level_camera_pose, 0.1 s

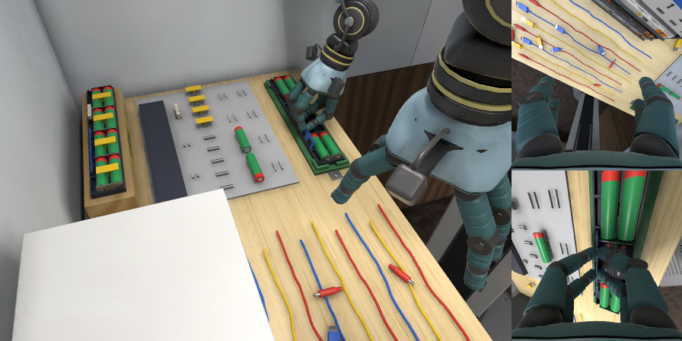R 99 525 641, -36 93 -12, 88 38 28, 0, tips 19 -6 130, 19 7 130, -19 6 131, -19 -6 131. L 145 293 218, 0 100 0, -73 0 68, 112, tips 19 66 131, 19 -66 131, -19 -66 131, -19 66 131. Base. Camera 561, 0 73 69, 100 0 0
R525631410464593488588538528000t500500500i500500500m500500500r500500500 L536573304500600500427500568112t500500500i500500500m500500500r500500500 B500500500

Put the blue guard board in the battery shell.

R525631410468594490590533529000t500507497i500489495m500489495r500511495
